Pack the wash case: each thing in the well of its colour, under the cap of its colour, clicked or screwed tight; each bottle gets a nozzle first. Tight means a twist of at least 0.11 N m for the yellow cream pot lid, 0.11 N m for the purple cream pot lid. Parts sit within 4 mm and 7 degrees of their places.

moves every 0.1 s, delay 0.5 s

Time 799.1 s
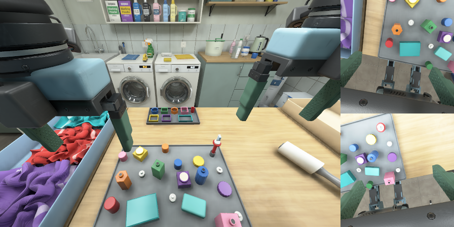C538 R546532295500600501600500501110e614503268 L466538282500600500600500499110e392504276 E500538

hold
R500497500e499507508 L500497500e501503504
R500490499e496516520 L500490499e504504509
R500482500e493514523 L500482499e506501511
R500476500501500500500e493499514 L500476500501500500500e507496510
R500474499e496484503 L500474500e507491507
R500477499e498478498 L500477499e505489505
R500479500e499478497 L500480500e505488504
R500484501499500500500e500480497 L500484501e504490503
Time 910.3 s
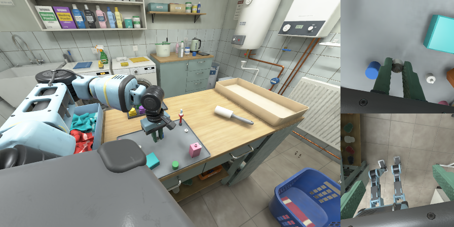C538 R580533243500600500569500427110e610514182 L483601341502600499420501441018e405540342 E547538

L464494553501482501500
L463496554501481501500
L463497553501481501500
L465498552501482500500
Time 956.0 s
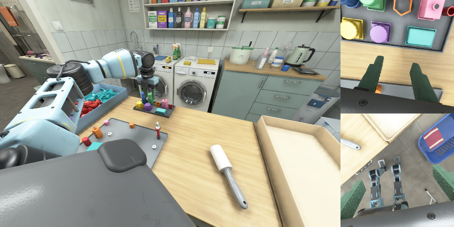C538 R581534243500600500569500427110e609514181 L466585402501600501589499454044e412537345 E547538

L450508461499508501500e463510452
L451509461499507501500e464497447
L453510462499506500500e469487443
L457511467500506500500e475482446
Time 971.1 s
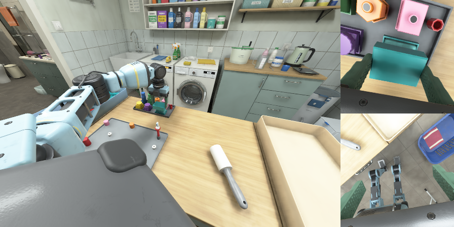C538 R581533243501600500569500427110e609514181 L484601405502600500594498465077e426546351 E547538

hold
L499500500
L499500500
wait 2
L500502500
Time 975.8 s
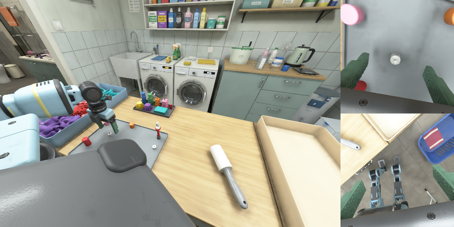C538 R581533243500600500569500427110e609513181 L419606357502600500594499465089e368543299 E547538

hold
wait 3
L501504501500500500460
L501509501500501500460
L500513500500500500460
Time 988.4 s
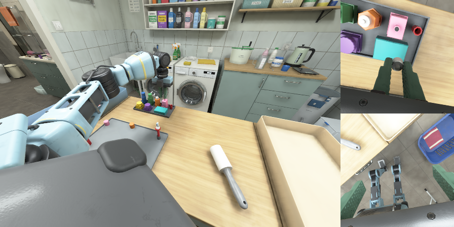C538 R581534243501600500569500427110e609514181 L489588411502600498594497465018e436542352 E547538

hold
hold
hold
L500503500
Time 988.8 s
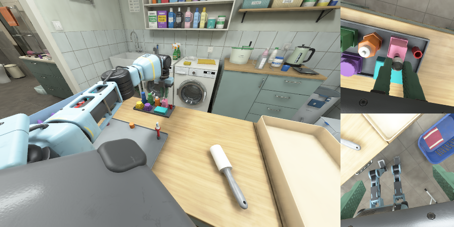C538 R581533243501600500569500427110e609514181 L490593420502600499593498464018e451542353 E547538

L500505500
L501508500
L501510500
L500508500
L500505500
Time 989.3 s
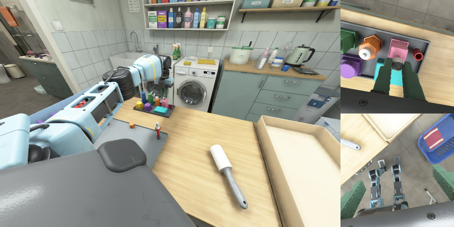C538 R581533243500600500569500427110e609514181 L490593421502600500593498464018e452543353 E547538

hold
hold
hold
L500501500500500500523
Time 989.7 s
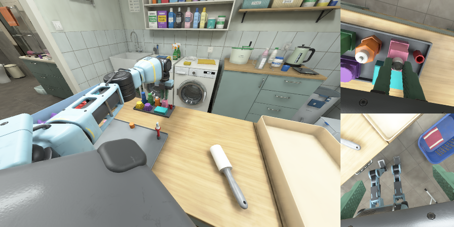C538 R581534243500600500569500427110e609514181 L490597421502600500593498464018e452544353 E547538

hold
hold
hold
hold
hold
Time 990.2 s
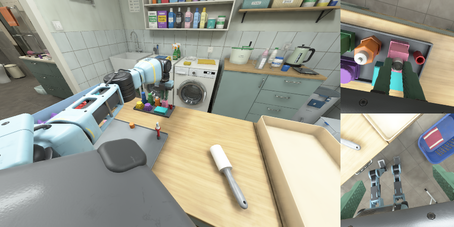C538 R581534243500600500569500427110e609514181 L490598421502600500593498464018e452545353 E547538

L498497499
L497492497
L492488491
L484488482
L478490477
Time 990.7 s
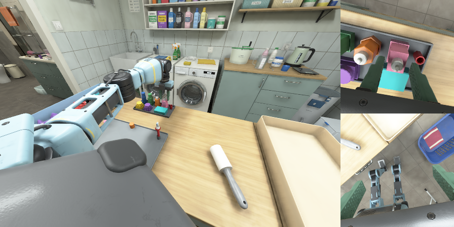C538 R581533243500600500569500427110e609514181 L490598421502600500593498464041e452545353 E547538

L472493470
L468497465e443498488
L464501461
L462504457
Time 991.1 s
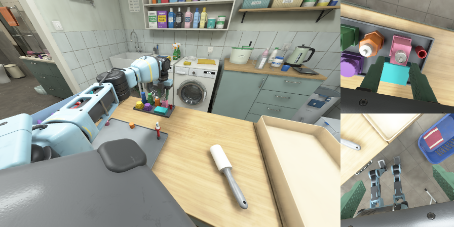C538 R581534243500600500569500427110e609514181 L487594418502600500593499464041e446544353 E547538

L460507456
L460510457
L462513459
L465516461
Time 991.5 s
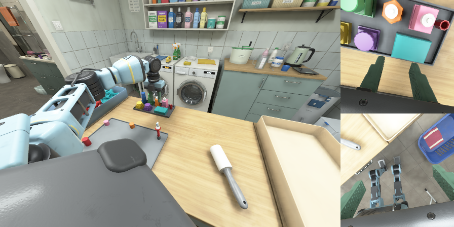C538 R581534243500600500569500427110e609514181 L474592404502600501593499464041e422543350 E547538

L471517467e469501473
L478518476e478503479
L486516486
L493513493
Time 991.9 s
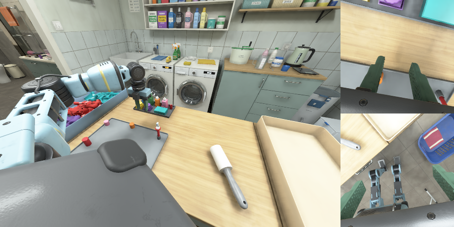C538 R581534243500600500569500427110e609514181 L457596385501600501593499464041e398545338 E547538

L498508497
L500503499
hold
hold
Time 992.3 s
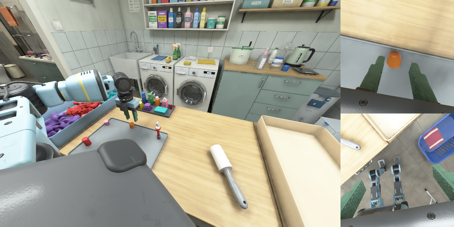C538 R581533243500600500569500427110e609514181 L446603372501600500593499465041e384545326 E547538

L500507500
L500513500
L500515501
L500513501
L499507500
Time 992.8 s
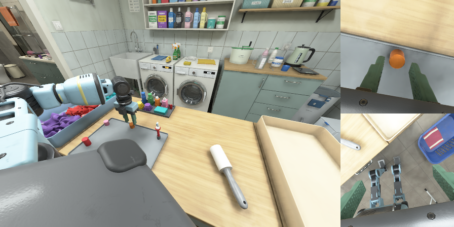C538 R581533243500600500569500427110e609514181 L444606371501600500593499465041e383545324 E547538

hold
L500500500
hold
L500500500500500500460
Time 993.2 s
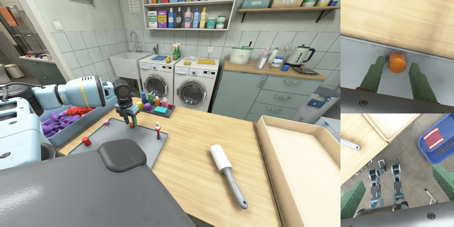C538 R581533243500600500569500427110e609514181 L445610371501600500594499465041e383545325 E547538

hold
hold
hold
hold
hold
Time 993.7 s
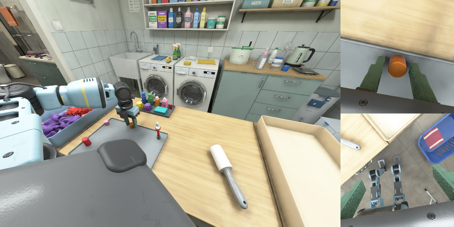C538 R581533243500600500569500427110e609514181 L444612371501600500594499465041e383545325 E547538

L501494501
L503486504
L508475513
L513468522
L520467533
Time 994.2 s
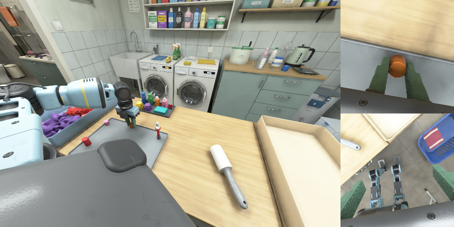C538 R581533243500600500569500427110e609514181 L444612371501600500594499465026e383545325 E547538

L525469542
L528474546500499500500
L529479548
L528483548e549494528
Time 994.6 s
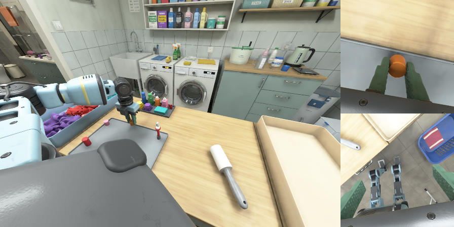C538 R581533243501600500569500427110e609514181 L446606374502600500594499465026e385545326 E547538

L528487548e554491525
L525491544e553491520
L522497538
L519499534
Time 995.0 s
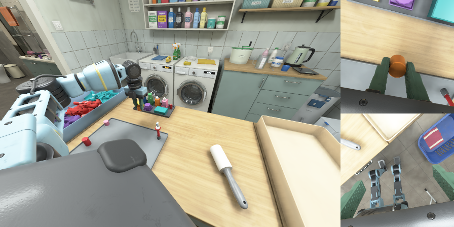C538 R581533243501600500569500427110e609514181 L456592391502600499594498465026e399544339 E547538

L515504528
L512508523
L508510516
L504510509
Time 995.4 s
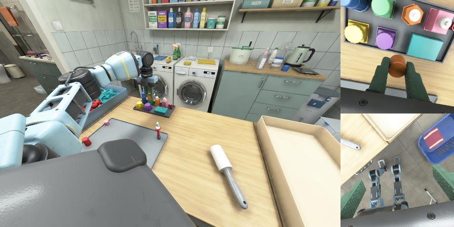C538 R581533243501600500569500427110e609514181 L468586411502600499594497465026e422541350 E547538

L500507504
L499503501
hold
hold
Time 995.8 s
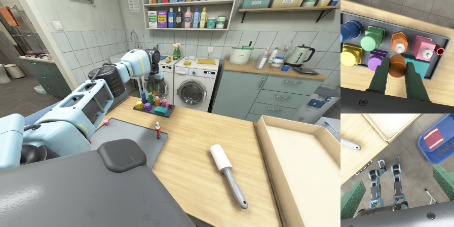C538 R581533243501600500569500427110e609514181 L476587423503600499594497465026e444540353 E547538

hold
L500502500
L500504500
L500505500
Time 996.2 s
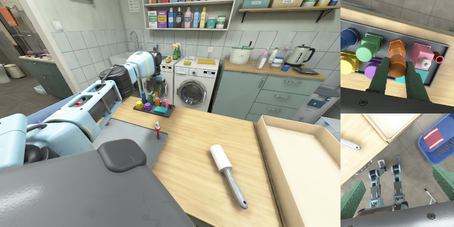C538 R581533243501600500569500427110e609514181 L477590426502600500594498465026e450541353 E547538

L500505500
L500505500
L500505500
L500505500
L500506500
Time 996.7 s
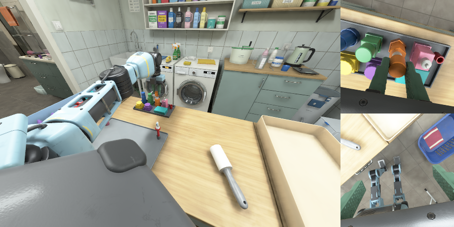C538 R581533243500600500569500427110e609514181 L477591426502600500594498465026e450541353 E547538

L500506500
L500505500
L500505501
L500505501
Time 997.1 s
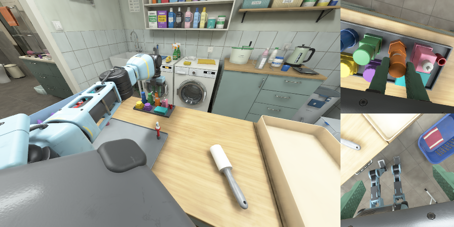C538 R581533243500600500569500427110e609514181 L477593426502600500594498465026e449543353 E547538

L501505500
L500507500
L500509500
L500512500
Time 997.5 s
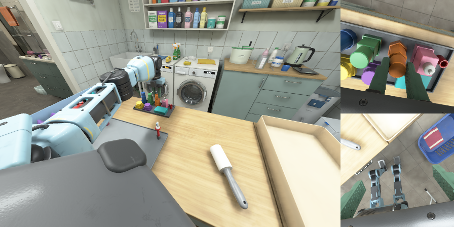C538 R581533243500600500569500427110e609514181 L477596426502600500594498465026e449544353 E547538

L499514500
L499515501499501501500
L499517501
L500502502500500500500
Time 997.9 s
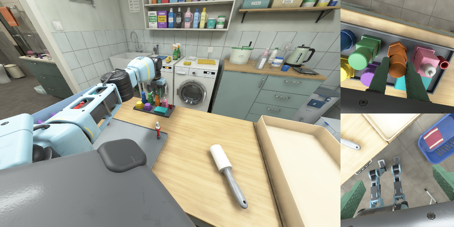C538 R581533243501600500569500427110e609514181 L477597426502600500594498465026e450544353 E547538

L500500501
hold
L500500500500500500500
hold
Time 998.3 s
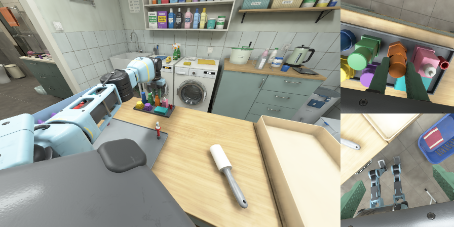C538 R581533243500600500569500427110e609514182 L477597426503600501594498465026e450545354 E547538

hold
L500500499500500500515
hold
L499500500499500501500
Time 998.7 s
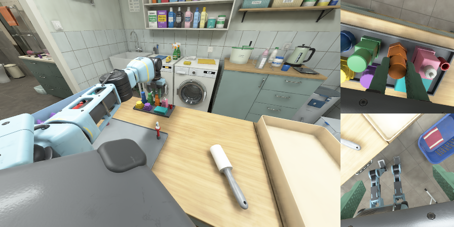C538 R581533243500600500569500427110e609514181 L477597426503600501594498465026e449545353 E547538

hold
L501499500500500500500
L500493500
L498485499
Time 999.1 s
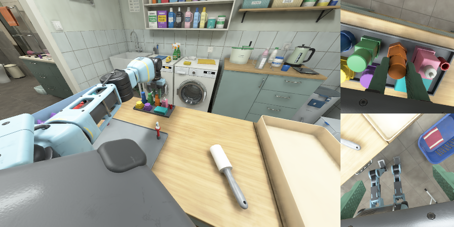C538 R581533243501600500569500427110e609514181 L477597426502600501594498465034e449545353 E547538

L490478493
L482475487
L473478482
L465486477
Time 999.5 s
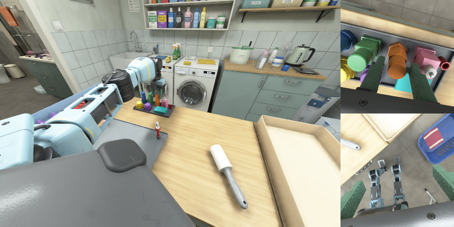C538 R581533243500600500569500427110e609514181 L477597426502600500594498465041e450545353 E547538

L459494472
L453499468499500500500
L449502465
L447506464
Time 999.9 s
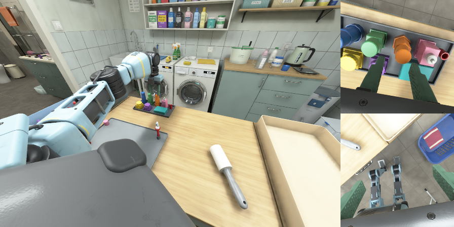C538 R581533243500600500569500427110e609514181 L473588423501600500594499465041e439542353 E547538

L447509463
L447512464
Re500500501 L447514464e456504459
L449516465e462508459
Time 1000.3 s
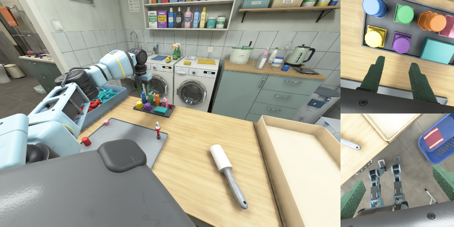C538 R581533243500600500569500427110e609514181 L455584411501600501594499465041e413543346 E547538

L452519467
L459521472
L468521478
L480518486
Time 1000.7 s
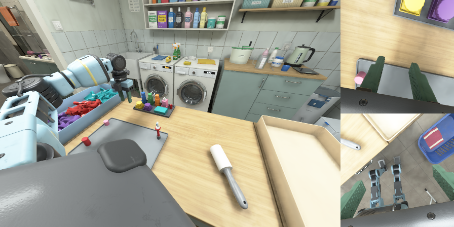C538 R581533243500600500569500427110e609514181 L432588395501600501594499465041e389544331 E547538

L489515493
L496509497
L499503499
hold
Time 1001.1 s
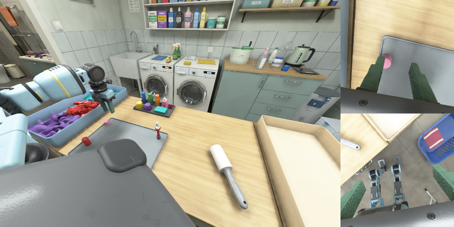C538 R581533243500600500569500427110e609514181 L411596381501600501594499465041e374546313 E547538

hold
L501505501
L501512501
L500517501
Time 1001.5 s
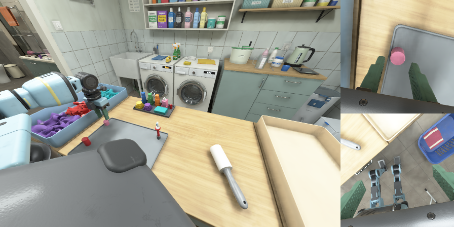C538 R581533243500600500569500427110e609514181 L405603377501600500594499465041e371546307 E547538

L500519500e501505502
L500515500
L500509500
L500504500
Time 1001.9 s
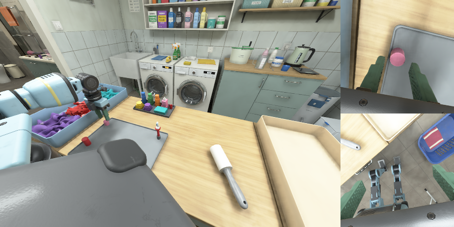C538 R581533243501600500569500427110e609514181 L406604377501600500594499465041e371546307 E547538

L500501500
hold
hold
hold
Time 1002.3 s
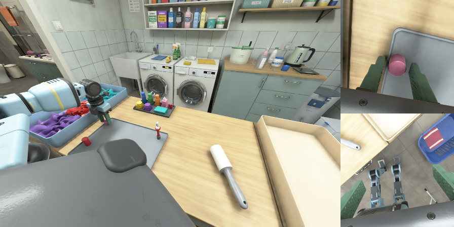C538 R581533243501600500569500427110e609514181 L406611377501600500594499465041e372547308 E547538

L500500500500500500460
hold
hold
hold
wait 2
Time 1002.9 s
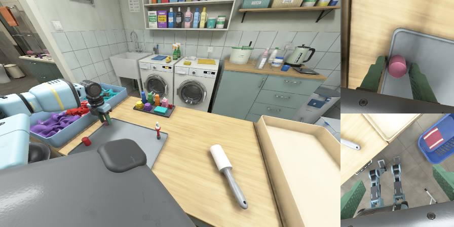C538 R581533243500600500569500427110e609514181 L406612377501600500594499465039e372547308 E547538

L502494501
L505486503
L516477508
L529471515
L540471521500500500500
L547475525
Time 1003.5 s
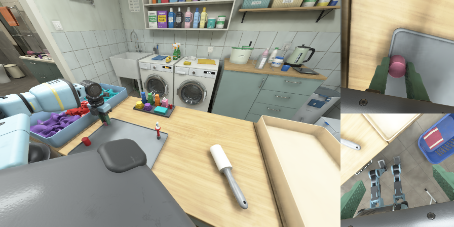C538 R581533243500600500569500427110e609514181 L406612377501600500594499465026e372547308 E547538

L551479527
L552481527
L553484527
L553487528
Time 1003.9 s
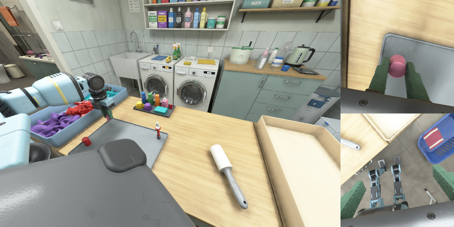C538 R581533243501600500569500427110e609514181 L413602381501600500594499465026e375546313 E547538

L553489528
L553490528e550493529
L554492528e554491525
L554494529e560492522
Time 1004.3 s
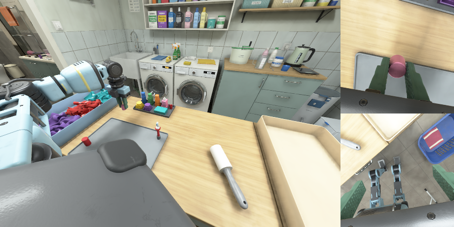C538 R581533243501600500569500427110e609514181 L434592392501600500594499465026e388544330 E547538

L551498527e562495517
L547500525e562496511
L538505521e556498505
L530509517
